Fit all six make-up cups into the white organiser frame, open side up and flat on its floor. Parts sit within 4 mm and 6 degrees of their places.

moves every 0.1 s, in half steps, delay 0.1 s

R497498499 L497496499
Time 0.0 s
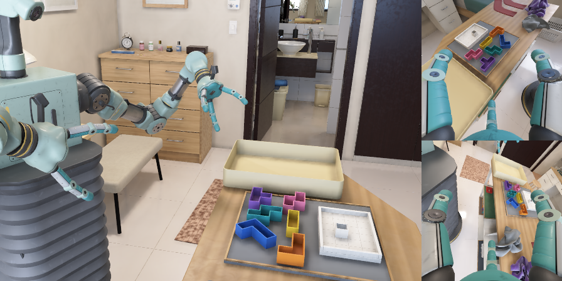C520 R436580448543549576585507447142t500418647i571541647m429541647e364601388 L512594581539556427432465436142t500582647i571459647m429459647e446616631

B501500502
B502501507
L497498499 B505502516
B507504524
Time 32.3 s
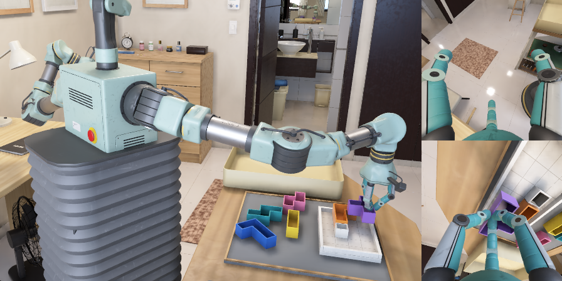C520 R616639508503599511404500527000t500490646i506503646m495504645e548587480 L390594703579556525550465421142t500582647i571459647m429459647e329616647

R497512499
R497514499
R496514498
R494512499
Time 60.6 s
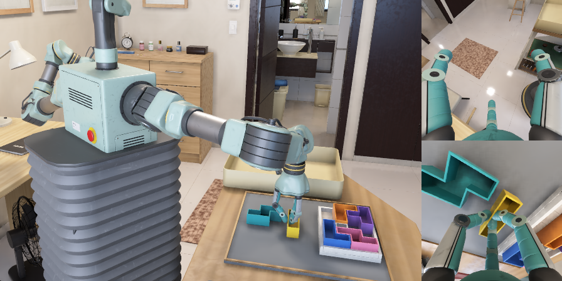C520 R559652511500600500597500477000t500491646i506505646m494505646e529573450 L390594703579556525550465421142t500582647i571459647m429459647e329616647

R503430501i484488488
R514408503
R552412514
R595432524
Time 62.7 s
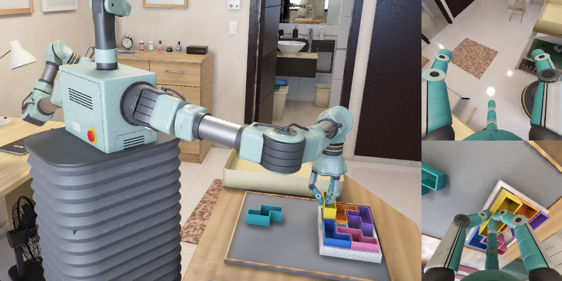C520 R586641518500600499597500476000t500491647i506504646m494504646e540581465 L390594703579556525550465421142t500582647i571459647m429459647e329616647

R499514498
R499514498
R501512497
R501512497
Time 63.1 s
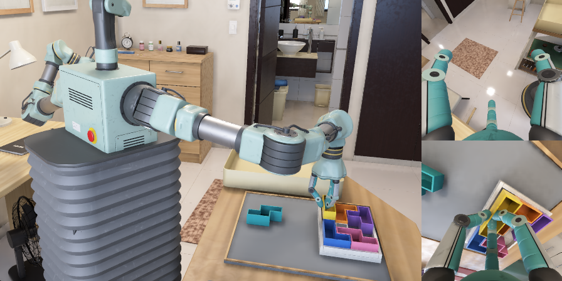C520 R586643518500600499597500476000t500491647i506504646m494504646e540582465 L390594703579556525550465421142t500582647i571459647m429459647e329616647

R501512494
R499512496i487487489
R498512497m515486488
R499512498
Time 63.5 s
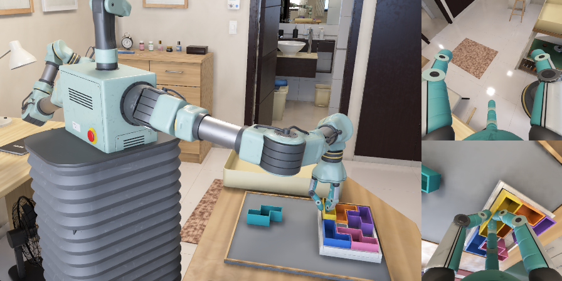C520 R586646517500600499597500476000t500491647i506504646m494504646e540583465 L390594703579556525550465421142t500582647i571459647m429459647e329616647

R498514501
R498514501
R497514502
R497510499
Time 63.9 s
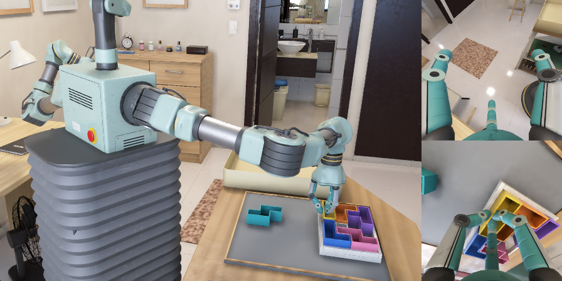C520 R586648517500600499597500476000t500491647i506504646m494504646e540583465 L390594703579556525550465421142t500582647i571459647m429459647e329616647

hold
Rt499517490i487487490m515485488
hold
R499502498498500501500
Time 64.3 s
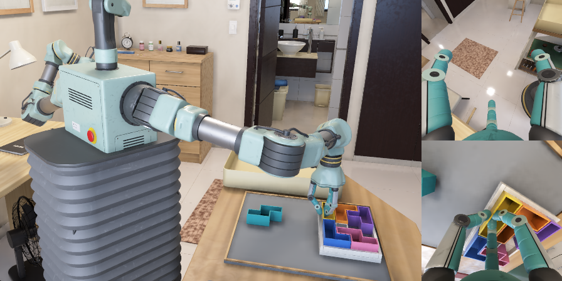C520 R586649518500600499597500476000t500491647i506504646m494504646e540584465 L390594703579556525550465421142t500582647i571459647m429459647e329616647

hold
hold
hold
Rt500511494i492492494m510491493
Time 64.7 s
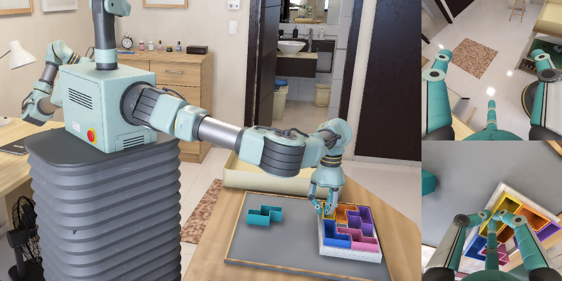C520 R586649518500600498597500476000t500491647i506504646m494504646e540584466 L390594703579556525550465421142t500582647i571459647m429459647e329616647

R499500498t500503499i498498499m502498499
R499498498t500499500i501500500m499500500
R499496498t500498500i502501500m498501500
R499484498t500497499i503501499m497501499
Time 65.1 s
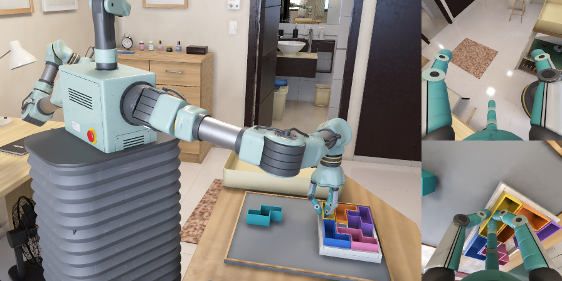C520 R586649518500600498597500476003t500489647i507505646m493505647e540584466 L390594703579556525550465421142t500582647i571459647m429459647e329616647

R496468498502502499500t500495500i505503500m494503500
R490444499503510498500t500495499i506503500m493503500
R478432503503524498500t500498500
R456444510502550499500m498501500
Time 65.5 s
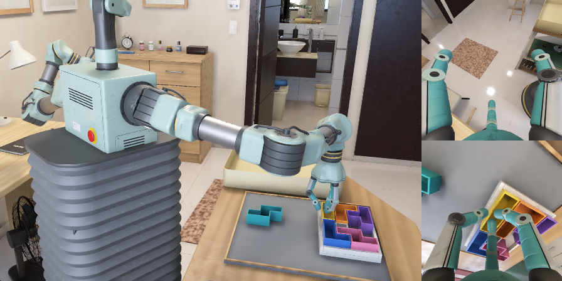C520 R585643518500600499596500472015t500483646i513508646m487508646e540582464 L390594703579556525550465421142t500582647i571459647m429459647e329616647

R433470515502576499500
R417492519500596500500
R410502520501604502500i500500501
R409504521501606502500
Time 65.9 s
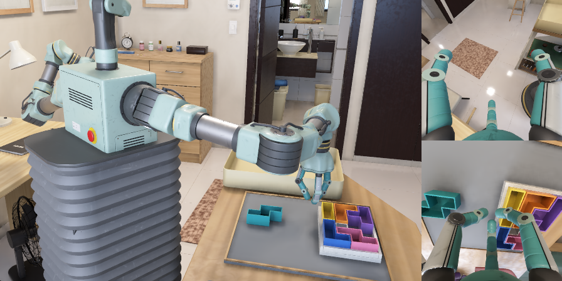C520 R574639521501600499574499433016t500484647i514508646m486508646e537580461 L390594703579556525550465421142t500582647i571459647m429459647e329616647

R409504521501608502500
R408504520500608500500
R408504520500606500500
R414508518500600500500
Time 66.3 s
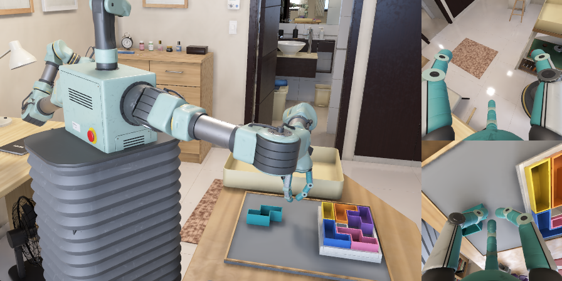C520 R561640524500600500532499405016t500484647i514508647m486508646e536580459 L390594703579556525550465421142t500582647i571459647m429459647e329616647

R423512517501590502500
R443520511501570502500
R462522508501546502500
R481518503500524500500
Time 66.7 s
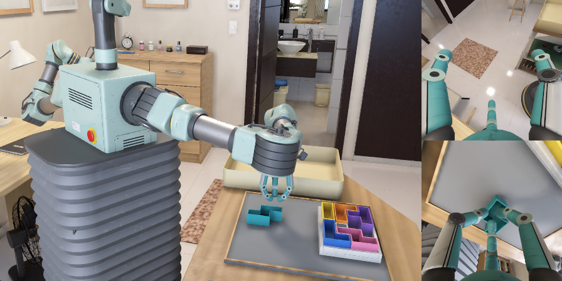C520 R550642527500600500486500401016t500484647i514508647m486508646e535580458 L390594703579556525550465421142t500582647i571459647m429459647e329616647

R491510501
hold
hold
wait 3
R501498497
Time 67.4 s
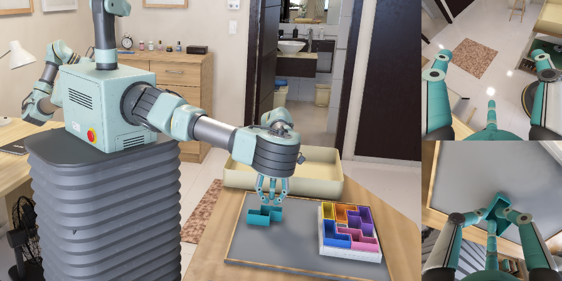C520 R548644527500600500479500402016t500484647i514508647m486508646e535581458 L390594703579556525550465421142t500582647i571459647m429459647e329616647

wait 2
R502508496
R502516496502502499500
R502528496
R501532497
R501532497
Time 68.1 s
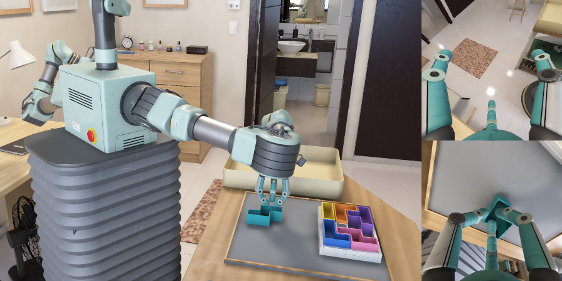C520 R549647527500600500478500402016t500484647i514508647m486508646e535582458 L390594703579556525550465421142t500582647i571459647m429459647e329616647

R499526498
R499516498
R499508498
R499502498500500500500
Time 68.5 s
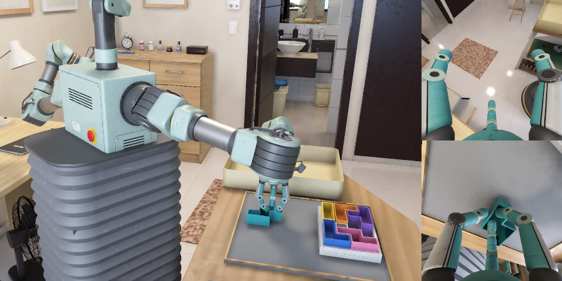C520 R549652527500600500478500402016t500484647i514508647m486508646e535583458 L390594703579556525550465421142t500582647i571459647m429459647e329616647

hold
Ri501500500
Rm499500501
Rt500505500i496497500m503498501
hold
Rt500505500i495497500m505497500
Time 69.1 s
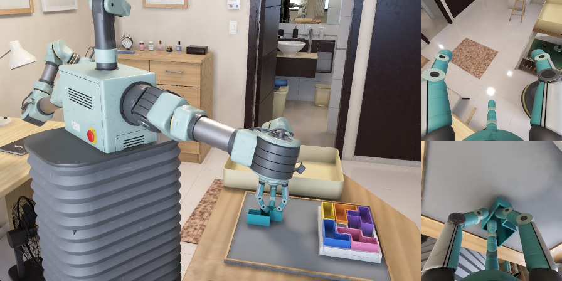C520 R549652527500600500478500402014t500485647i513508647m487508647e535583458 L390594703579556525550465421142t500582647i571459647m429459647e329616647

Rt500505500i495497500m505497500
Rt500501500i495497500m505497500
Ri494496499m501499499
Rt500507496i492495495m508495495
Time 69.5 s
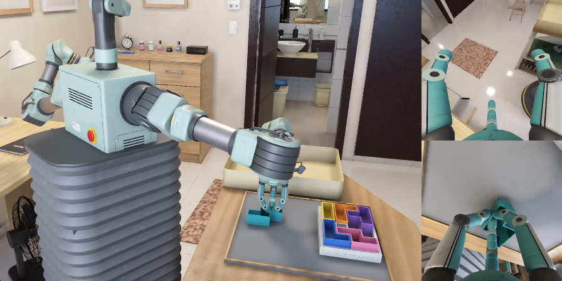C520 R549652527500600500478500402004t500489648i508505648m492505648e535583458 L390594703579556525550465421142t500582647i571459647m429459647e329616647

Rt500514493i487492490m514491490
Rt500518490i483489486m519489486
Rt500516491i484489487
R499488498m517488488
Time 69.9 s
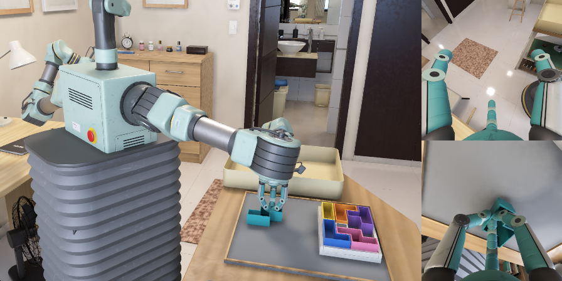C520 R549652527500600500478500402000t500491646i505504646m494505646e535583458 L390594703579556525550465421142t500582647i571459647m429459647e329616647

R499474498i484488488
R502448499
R502422496500502500500
R518412488500514500500
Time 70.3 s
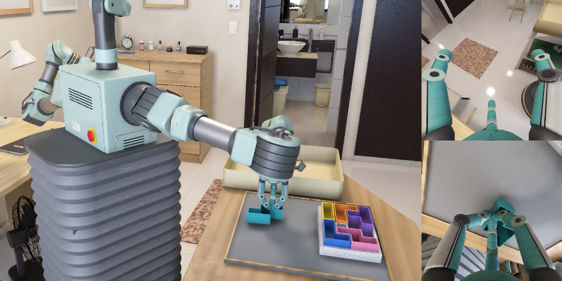C520 R549648527500600500478500402000t500491646i506504646m494504646e535581458 L390594703579556525550465421142t500582647i571459647m429459647e329616647

R545418470500534500500
R575442454500554500500
R598466441501570502500
R609486433501580502500
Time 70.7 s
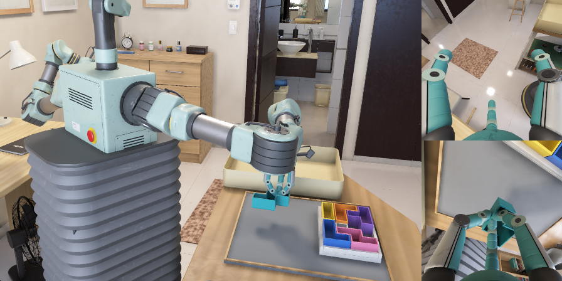C520 R556636522500600500461500408000t500491646i506504646m494504646e533577455 L390594703579556525550465421142t500582647i571459647m429459647e329616647

R614496433500584500500
R614498430500584500500
R614498430499584498500i485488488m516487488
R614498430499584498500
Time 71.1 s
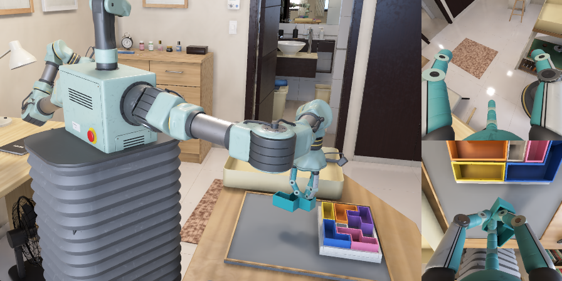C520 R574635512499600501425500434000t500491646i506504646m494504646e533576455 L390594703579556525550465421142t500582647i571459647m429459647e329616647

R615498432499584498500
R615498432500584500500
R617498431500584500500
R612500434500582500500
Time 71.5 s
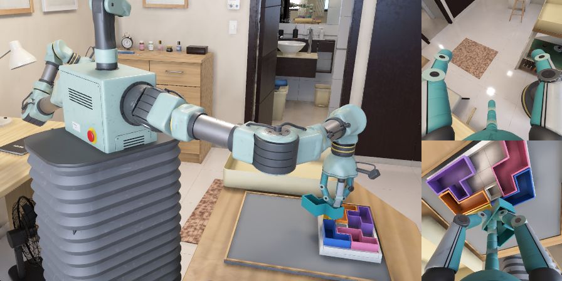C520 R591635502500600501405500470000t500491646i506504646m494504646e536579458 L390594702579556525550465421142t500582647i571459647m429459647e329616647

R607502437499578498500
R584510450497564499500
R556520466497544499500
R528524481i486487488m515486487
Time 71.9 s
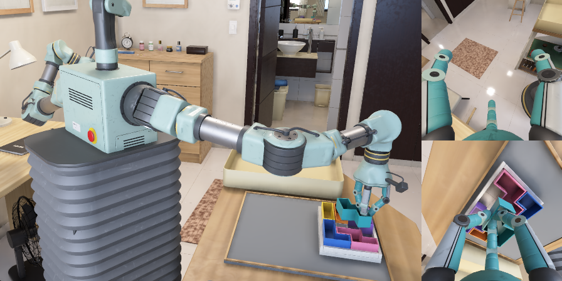C520 R608636492499600501401499512000t500491646i506504646m494504646e542583468 L390594702579556525550465421142t500582647i571459647m429459647e329616647

hold
R502506496499502498500
hold
R499498498
